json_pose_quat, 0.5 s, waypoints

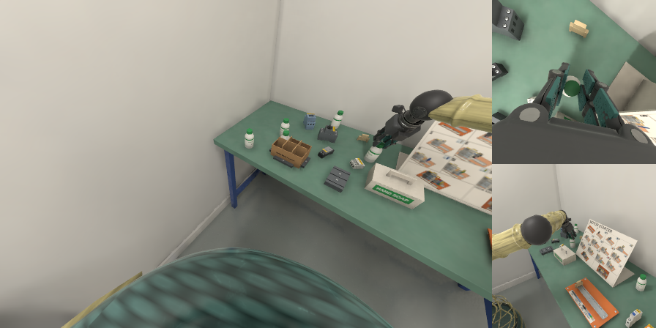R 843 -347 108, 43 -1 -90, -1 -100 0, 27. Base. Camera 126 25 557, 65 22 -73, 33 -95 0
{"arm": {"position": [0.843, -0.347, 0.108], "rotation": [0.003, 0.976, -0.005, 0.218], "gripper": 0.027}, "base": [0.000, 0.000, 0.000]}

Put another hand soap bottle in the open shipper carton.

{"arm": {"position": [0.837, -0.331, 0.221], "rotation": [-0.001, 0.976, 0.007, 0.218], "gripper": 0.021}}
